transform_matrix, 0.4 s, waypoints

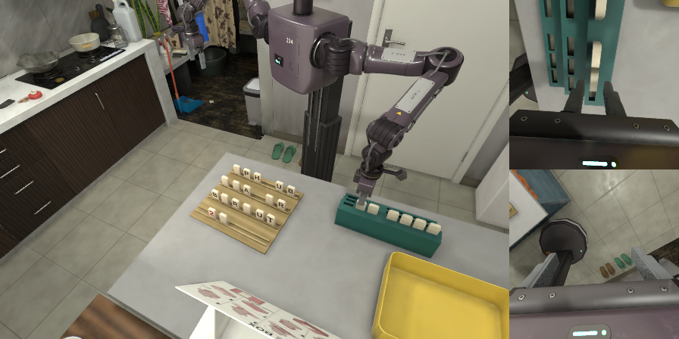R 353 -370 390, 0 0 -100, 0 -100 0, 110. L 193 523 150, 0 0 -100, 88 47 0, 28. Base. Camera 826 894 943, -36 -63 -69, -83 55 -6
right matrix: 1.000 -0.001 -0.002 0.353 -0.001 -1.000 0.000 -0.370 -0.002 0.000 -1.000 0.390; gripper: 0.110
left matrix: -0.471 0.882 0.004 0.193 0.882 0.471 -0.002 0.523 -0.004 0.002 -1.000 0.150; gripper: 0.028
base: 0.000 0.000 0.000

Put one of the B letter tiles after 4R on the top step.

right matrix: 1.000 -0.001 -0.002 0.354 -0.001 -1.000 0.001 -0.370 -0.002 -0.001 -1.000 0.390
left matrix: -0.092 0.996 0.002 0.263 0.996 0.092 -0.005 0.444 -0.005 0.001 -1.000 0.154
